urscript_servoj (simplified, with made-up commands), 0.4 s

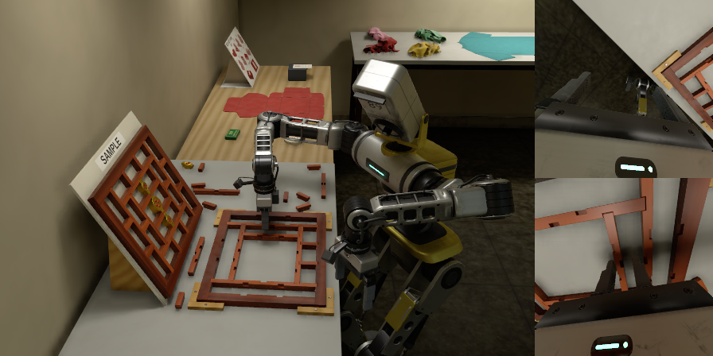R joints 94 46 -93 112 -87 88 91, 406 -168 58, 0 1 -100, -43 -90 0, 29. L joints -27 125 30 100 120 -83 26, 412 351 179, 0 0 -100, 0 -100 0, 110. Torso joints 345. Base. Camera 1000 1194 1028, -36 -80 -48, -91 42 -2
right: servoj([1.6410, 0.8084, -1.6291, 1.9559, -1.5240, 1.5410, 1.5954])
right: rq_move(188)
left: servoj([-0.4654, 2.1840, 0.5210, 1.7530, 2.1009, -1.4517, 0.4480])
left: rq_move(0)
set_torso([0.345])
set_base([0.000, 0.000, 0.0000])

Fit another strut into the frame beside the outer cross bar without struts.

right: servoj([1.6458, 1.0271, -1.6428, 1.8608, -1.5361, 1.5537, 1.2562])
left: servoj([-0.4672, 2.1836, 0.5198, 1.7553, 2.0985, -1.4485, 0.4494])
set_torso([0.347])
set_base([0.000, 0.000, 0.0001])
